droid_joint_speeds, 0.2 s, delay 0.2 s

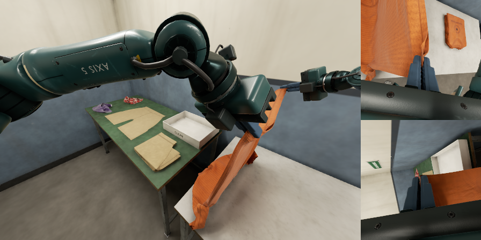R joints 106 77 -89 75 -69 42 -125, 607 -513 1311, 90 22 -38, -31 -29 -90, 3. L joints 112 11 -76 107 -77 57 51, 307 -173 1314, 7 -71 -70, -82 -45 37, 3. Torso joints 503. Base. Head -5 30. Camera 119 -9 1456, 86 -8 -50, -9 -100 0

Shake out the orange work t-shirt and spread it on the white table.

[0.01, 0.01, 0.00, 0.00, 0.01, 0.01, -0.01, 1.00, 0.00, -0.01, 0.00, -0.03, 0.06, -0.01, -0.05, 0.96, -0.005, 0.000, 0.000, 0.00, 0.00, 0.00]
